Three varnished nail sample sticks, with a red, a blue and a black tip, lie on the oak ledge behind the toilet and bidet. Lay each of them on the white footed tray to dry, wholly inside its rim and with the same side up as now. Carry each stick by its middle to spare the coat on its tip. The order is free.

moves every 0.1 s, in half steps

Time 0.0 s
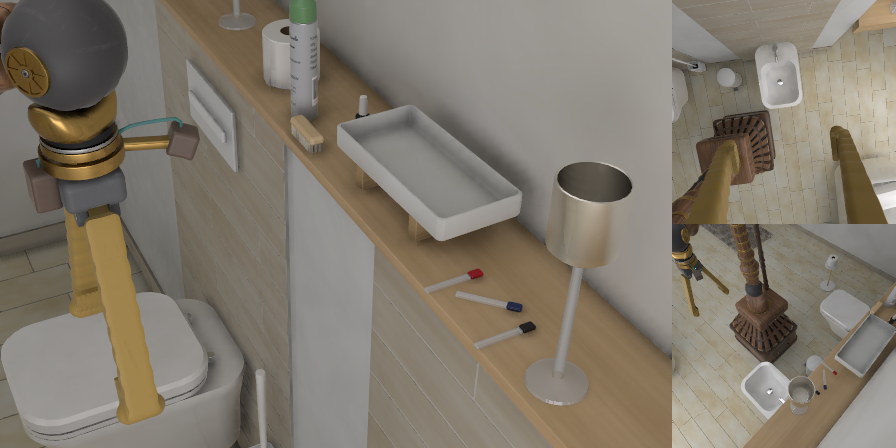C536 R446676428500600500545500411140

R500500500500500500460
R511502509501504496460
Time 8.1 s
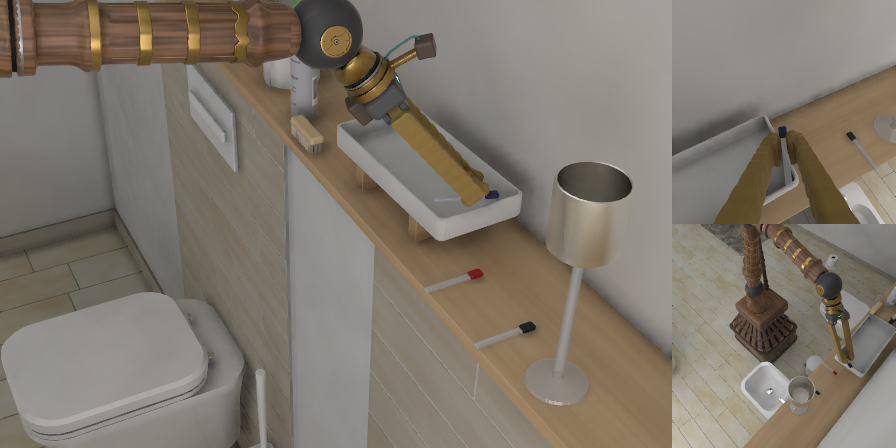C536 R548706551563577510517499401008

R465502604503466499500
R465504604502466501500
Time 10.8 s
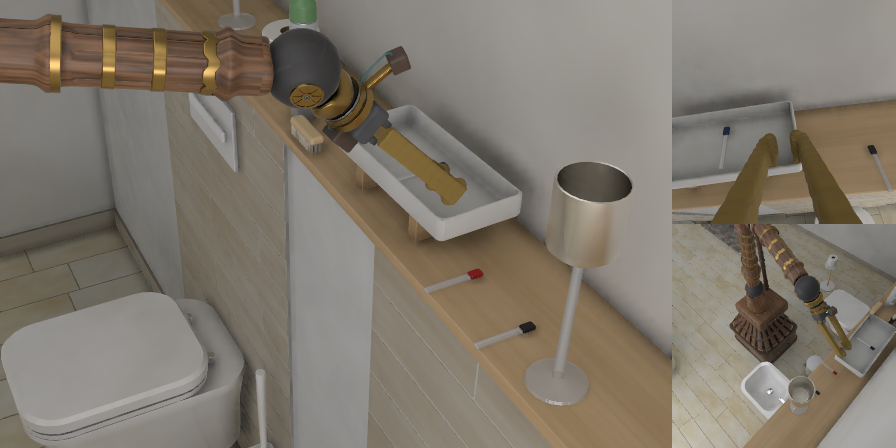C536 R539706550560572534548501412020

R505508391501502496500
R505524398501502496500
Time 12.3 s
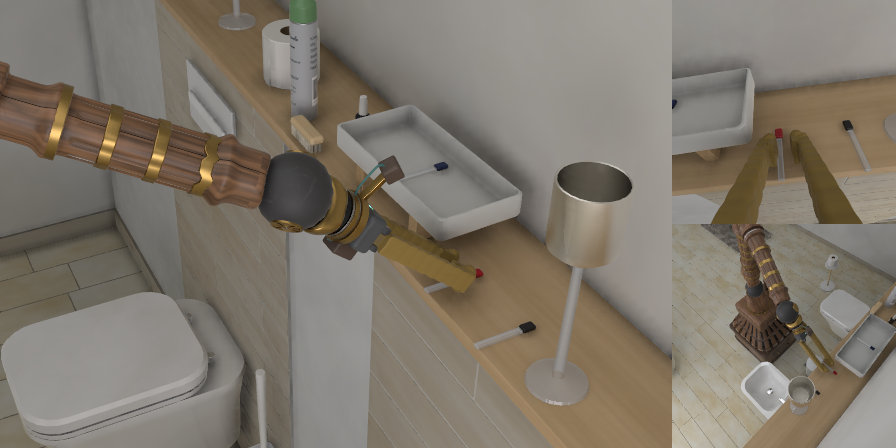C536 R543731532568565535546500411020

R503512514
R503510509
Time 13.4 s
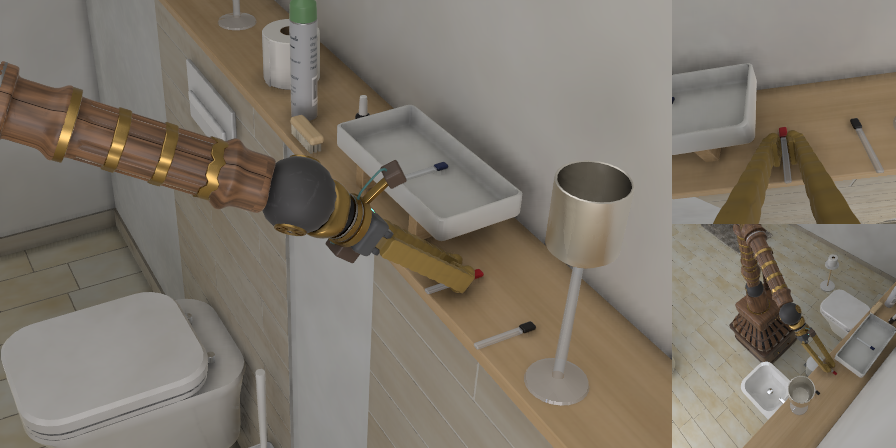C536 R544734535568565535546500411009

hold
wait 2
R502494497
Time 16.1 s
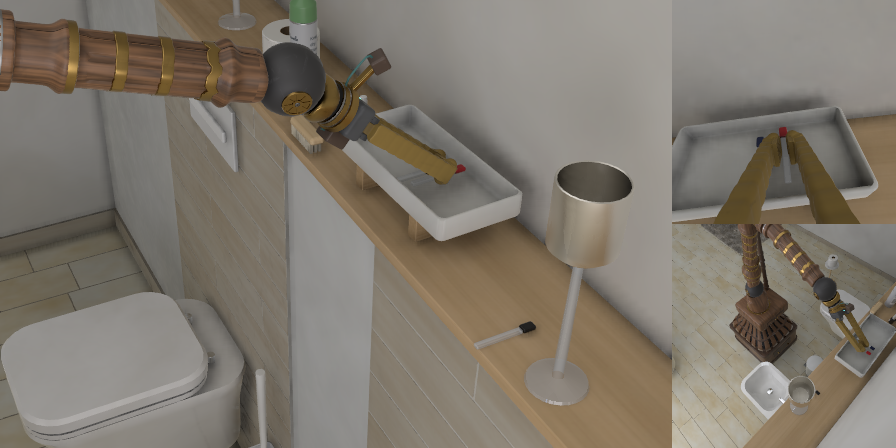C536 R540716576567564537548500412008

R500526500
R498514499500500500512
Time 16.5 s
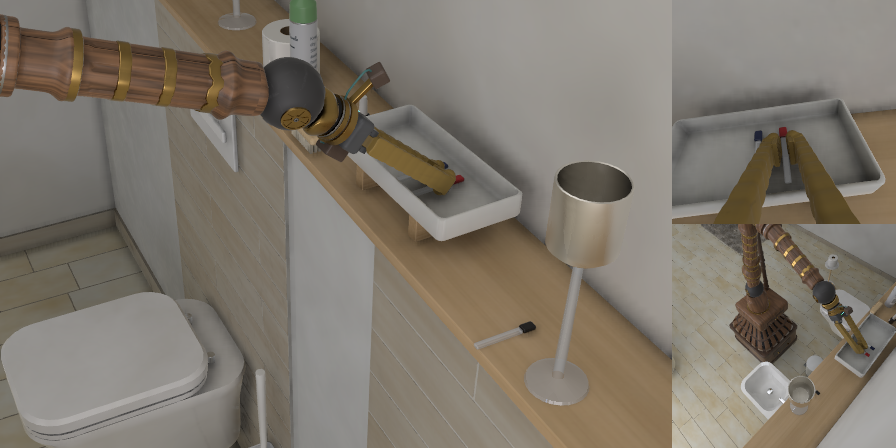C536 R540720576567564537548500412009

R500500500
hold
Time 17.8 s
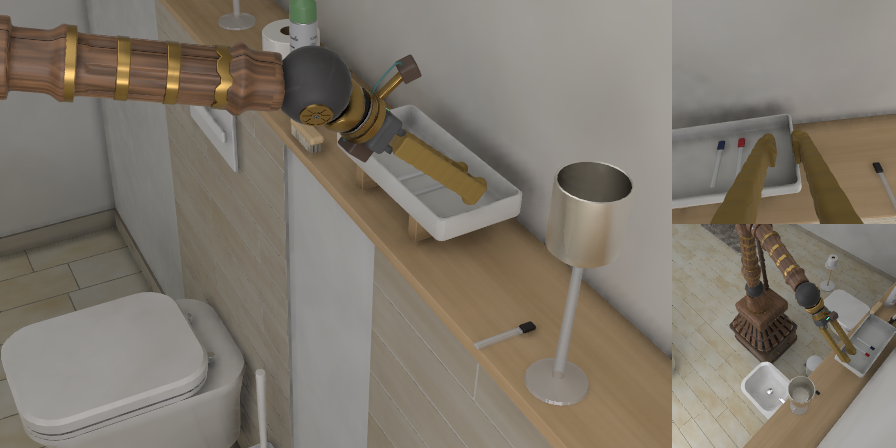C536 R547706549565567536548501412024

R528510399496502507500
R526526402496504507500
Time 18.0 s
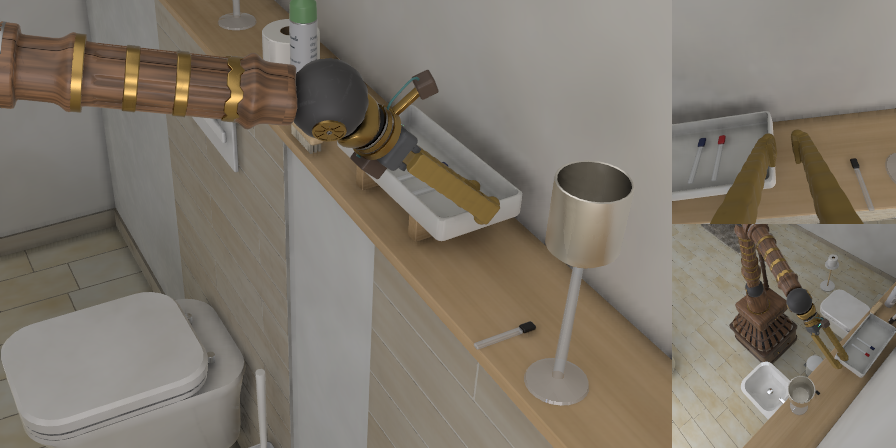C536 R550708538563569535548501412024

R526540407497504505500
R526550409495502504500
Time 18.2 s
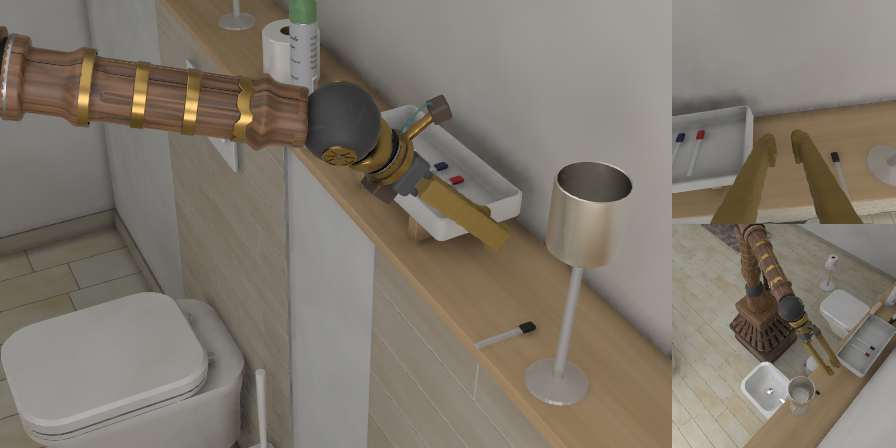C536 R552711531562570534547501412024

R525558411494502506500
R523558414496504507500
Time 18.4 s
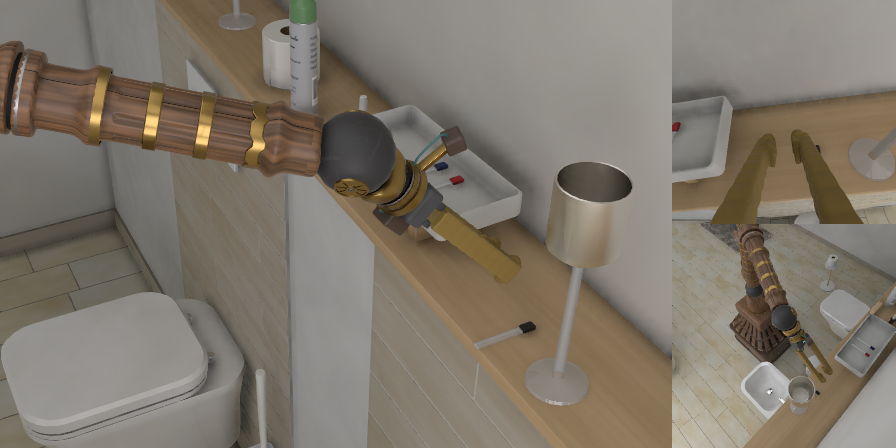C536 R556719519561572533547501412024

R521554425496504507500
R516550439496502507500
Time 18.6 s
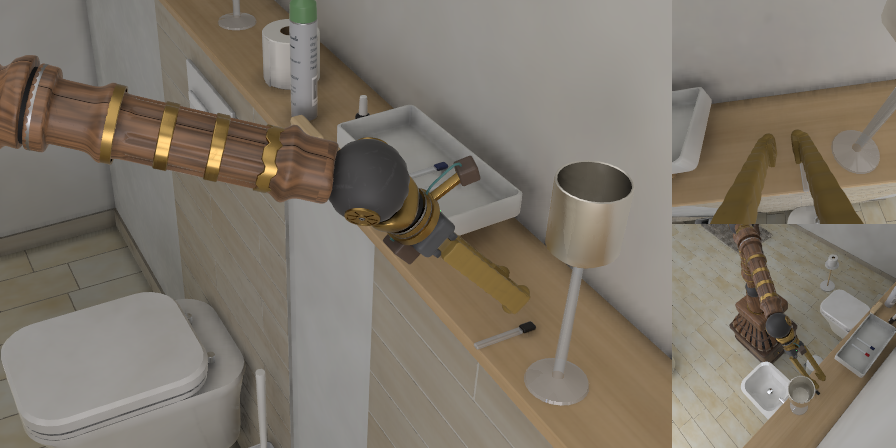C536 R558725511559574532546501411024

R510540459494502506500
R505532477494502506500
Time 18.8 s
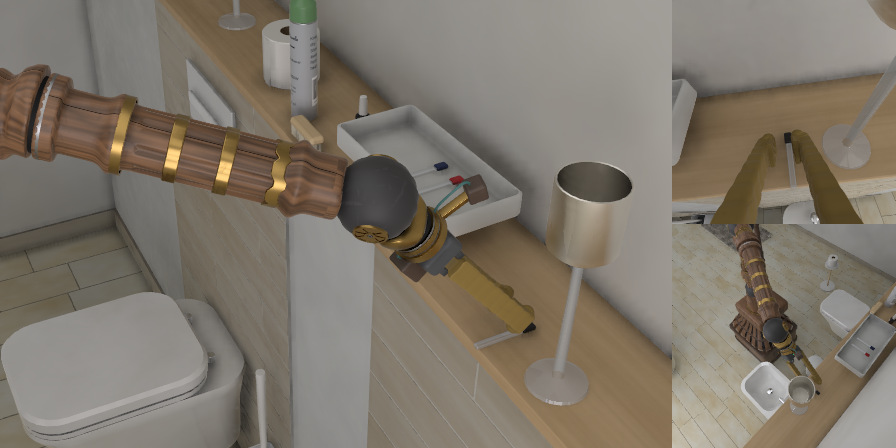C536 R559728508558575531546501411024

R503518492
R501504498499502502500
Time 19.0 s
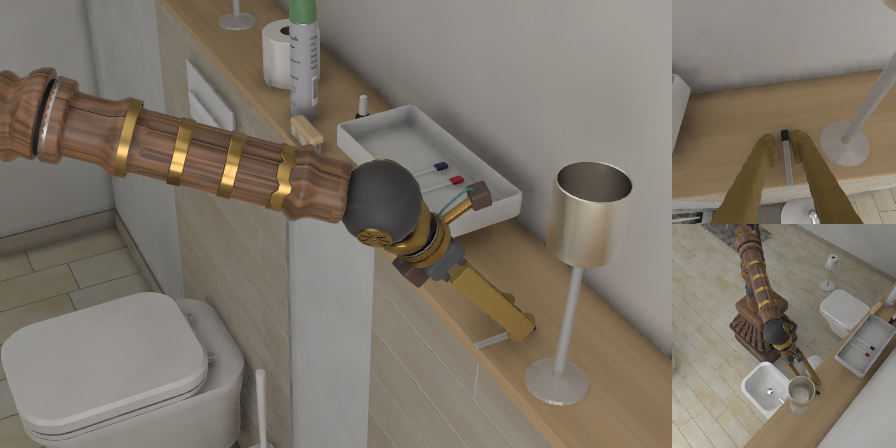C536 R559730507557577530546500411024

hold
hold
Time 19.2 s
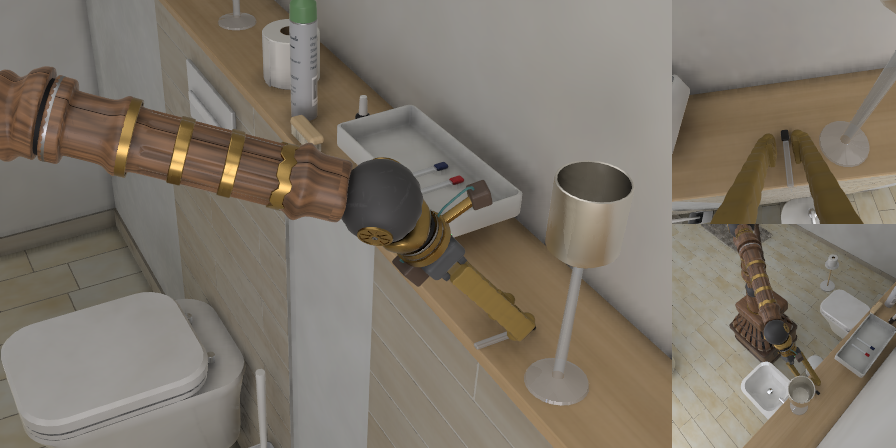C536 R559730507557577529545500411024

R498510499
R499520497
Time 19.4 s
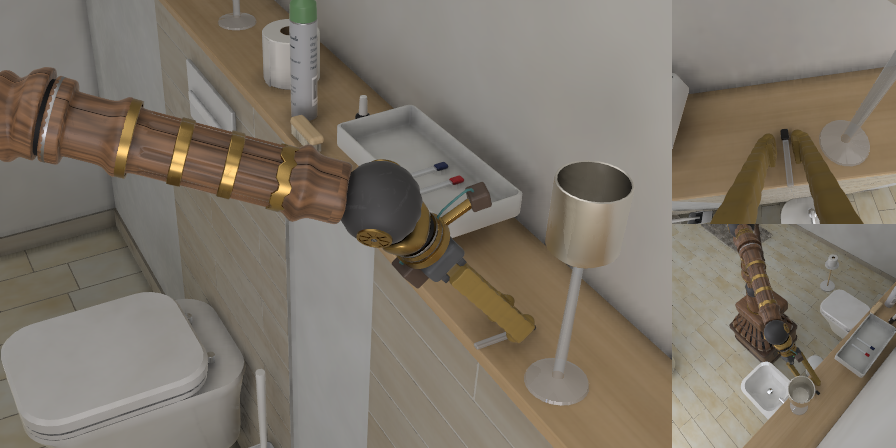C536 R559732507557577529545500411024

R501522498
R500516500
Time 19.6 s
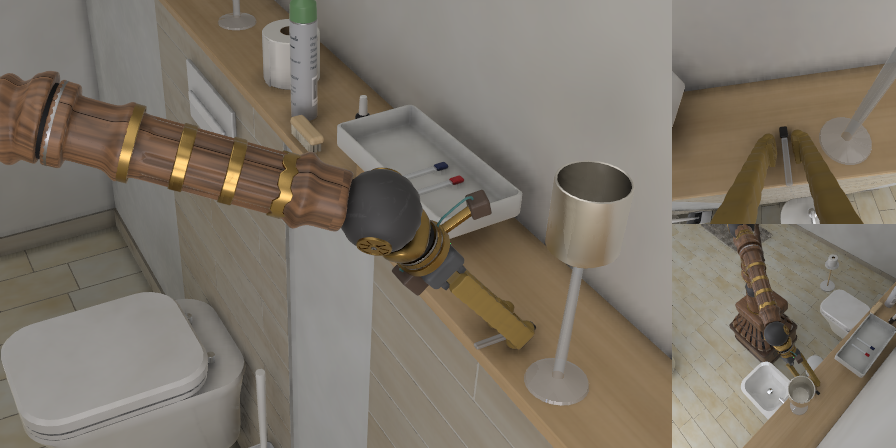C536 R559734507557577529545500411024

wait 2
R500502500500500500490
R500502500500500500490
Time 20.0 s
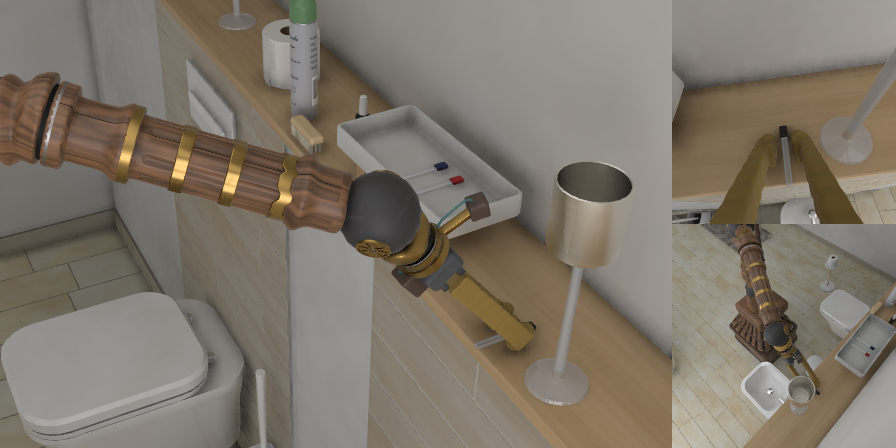C536 R559734507557577529545500411024

R500502500500500500490
hold
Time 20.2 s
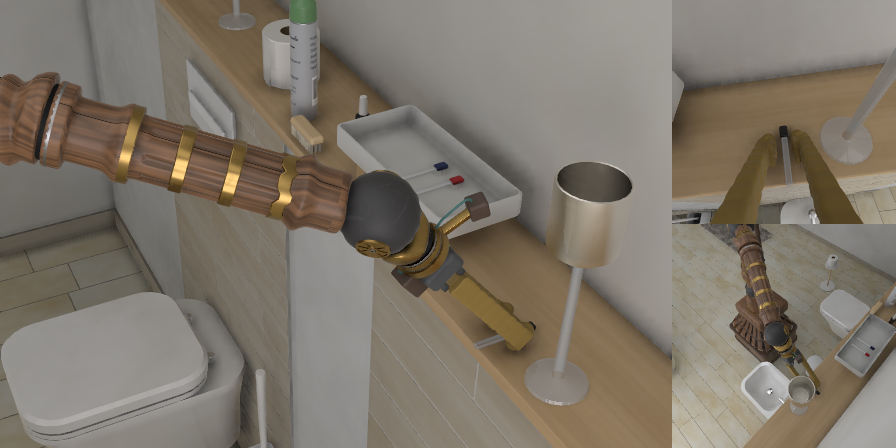C536 R559734507557577529545500411021

hold
R500502500500500500491
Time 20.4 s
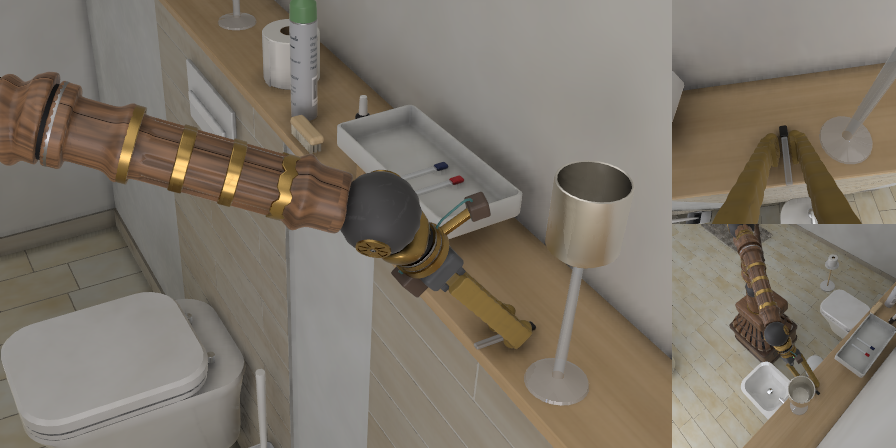C536 R559734507557577529545500411015

hold
hold
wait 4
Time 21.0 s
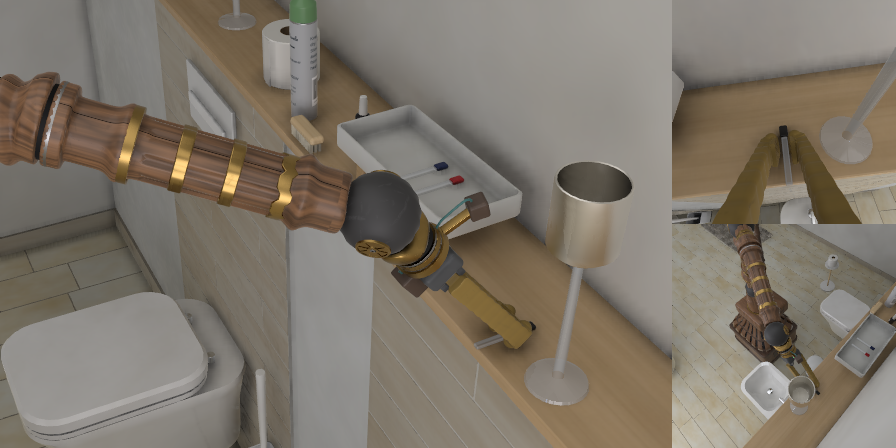C536 R559734507557577529545500411013

hold
hold
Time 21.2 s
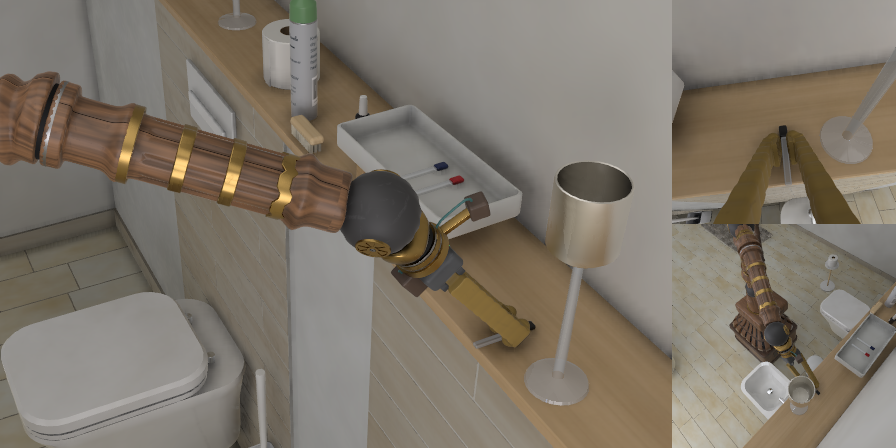C536 R559734507557577529545500411008

hold
hold
R501494498
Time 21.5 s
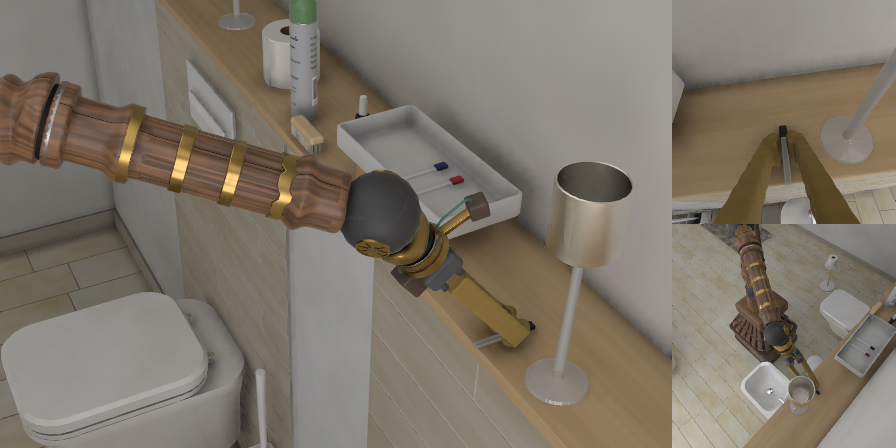C536 R559734507557577529545500411008

R501486498
R500476500
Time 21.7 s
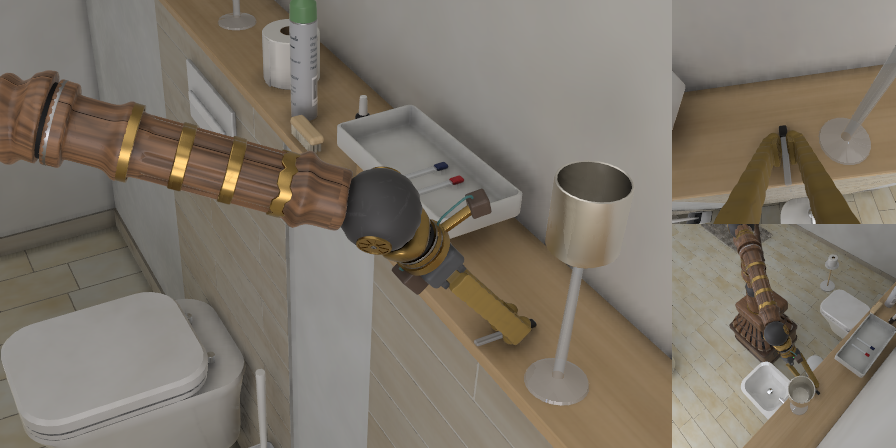C536 R559733507557577529545500411008

R499472502
R500480500
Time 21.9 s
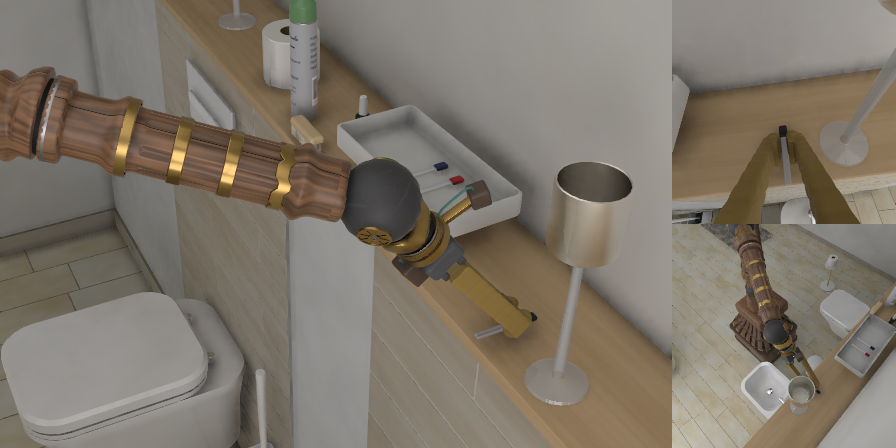C536 R559730507557577529545500411008

R500492500
hold
hold
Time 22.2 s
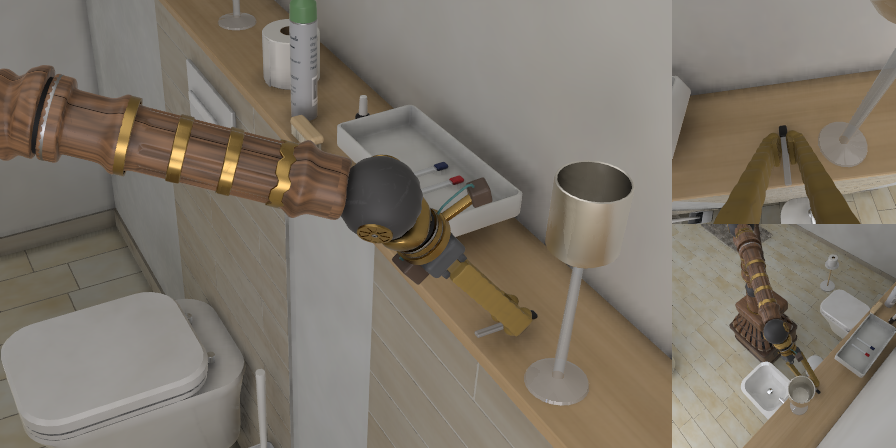C536 R559729507557577529545500411008

R497486512
R495470526
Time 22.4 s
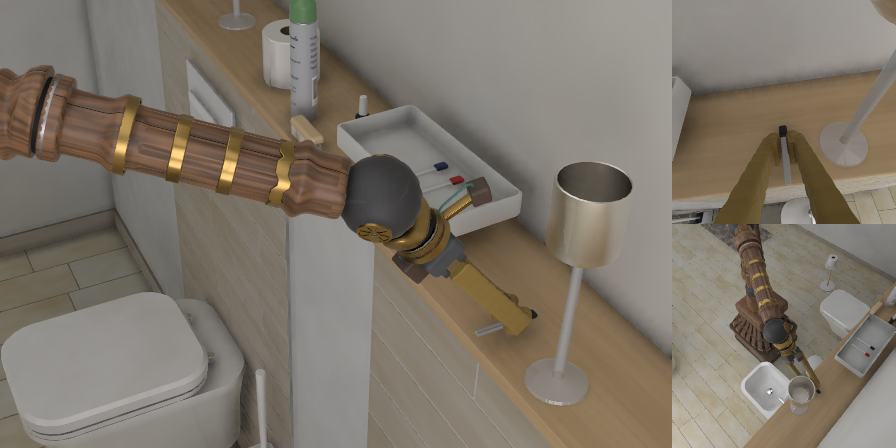C536 R559729507557577529545500411008

R491456542
R489452557500498500500
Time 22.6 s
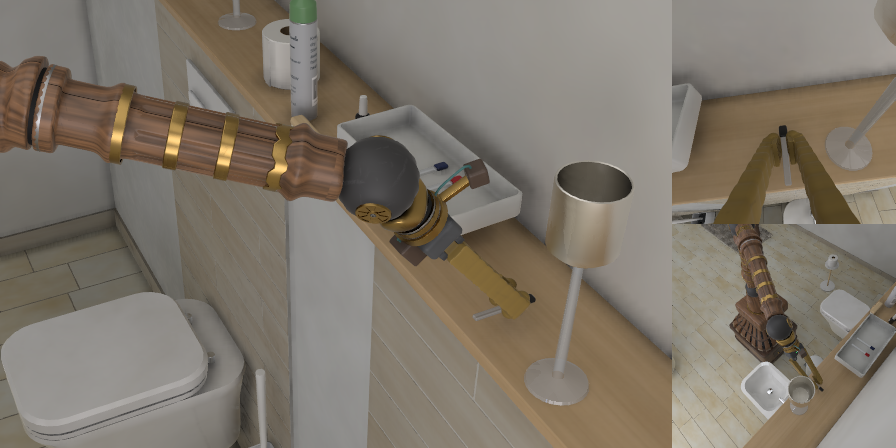C536 R558724512557577529545500411008

R485446569
R484442576
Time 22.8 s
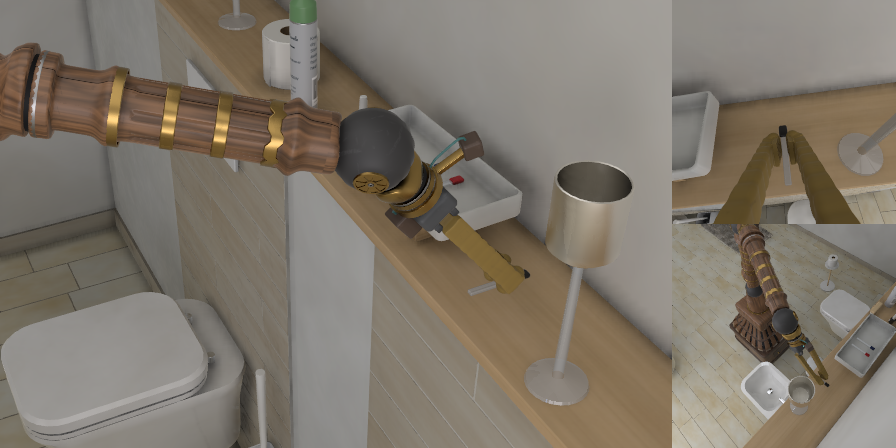C536 R556718519557577529546500411008

R482446582502498501500
R483452587503496499500
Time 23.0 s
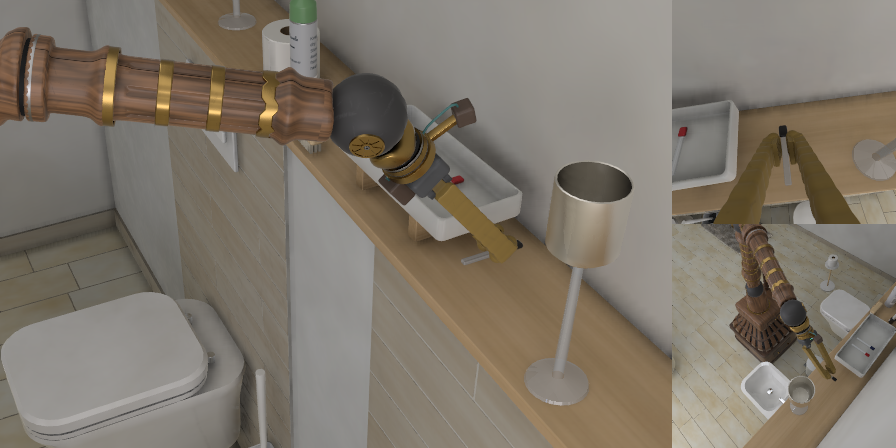C536 R554712528557577529546500411008

R483464592
R480472592
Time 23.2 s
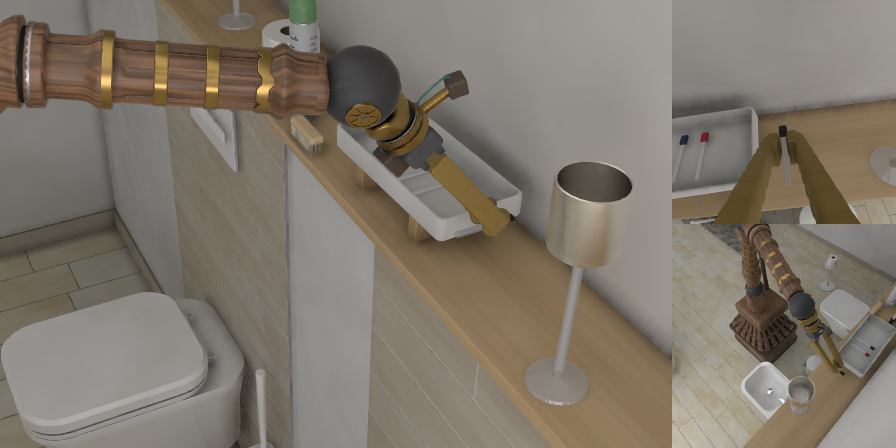C536 R553709535557577530547500412008

R480486595500498500500
R479496597
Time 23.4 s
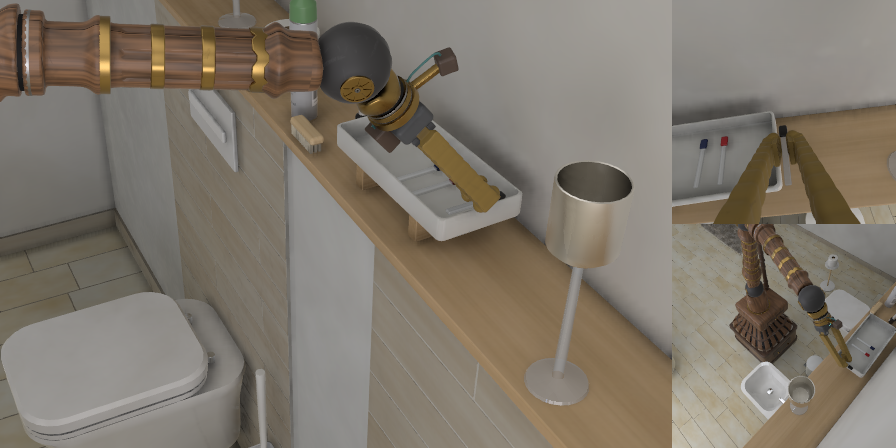C536 R550706548557577530547499412008

R481508598502496501500
R481518591
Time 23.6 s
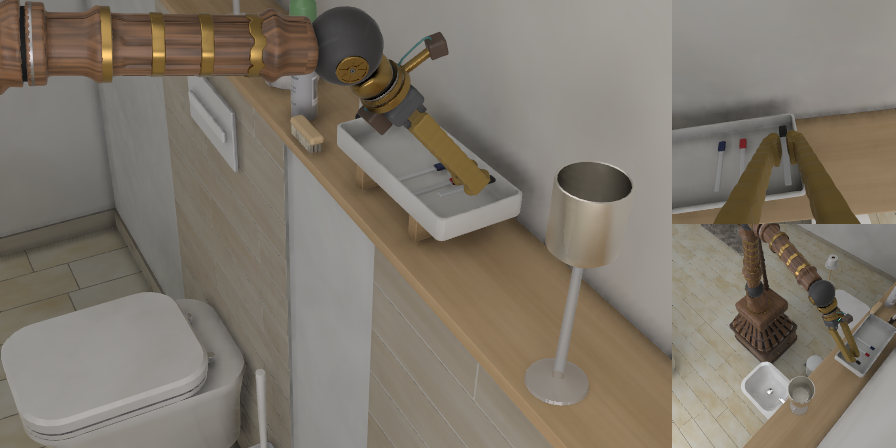C536 R548707558556577530547499412008

R486540561
R492554526
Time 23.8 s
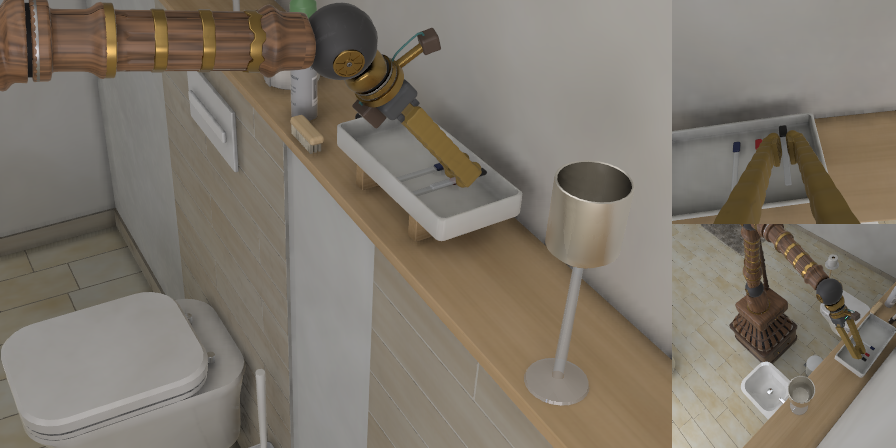C536 R547709565556577530548500412008

R500552507
R500538500
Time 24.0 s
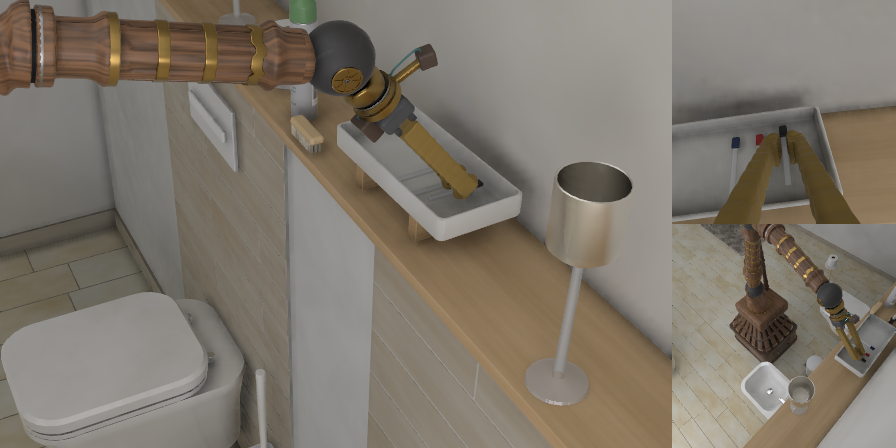C536 R547717567556577531548500412008

R499522497
R500512500500500500512
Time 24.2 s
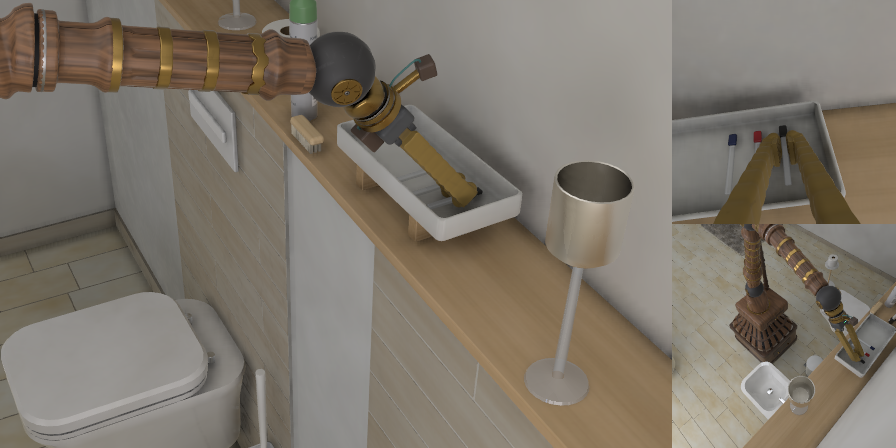C536 R547720566556577531548500412008

hold
hold
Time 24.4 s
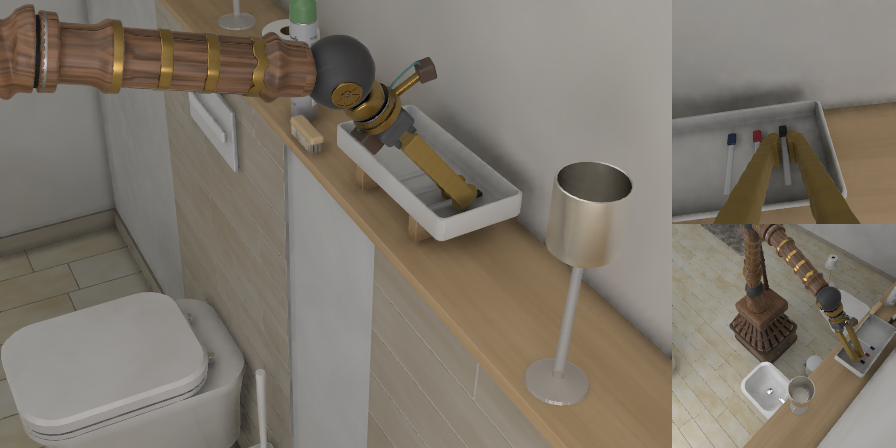C536 R547720567556577531548500412008

hold
hold
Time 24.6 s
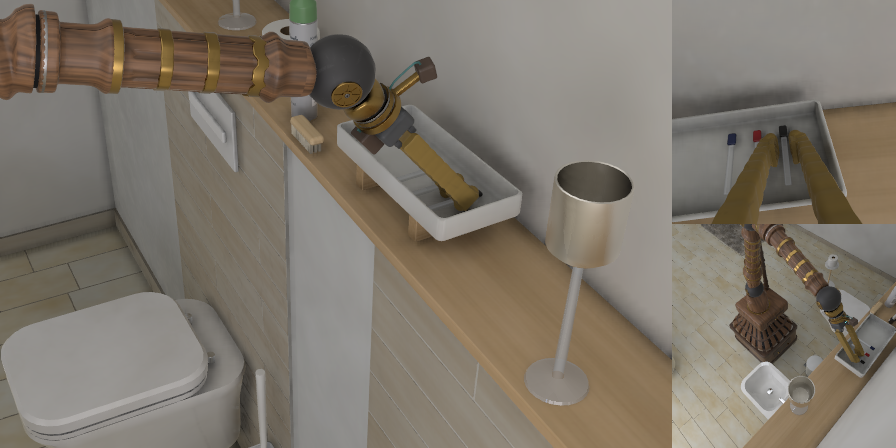C536 R547720566556577531548500412020

hold
hold
hold
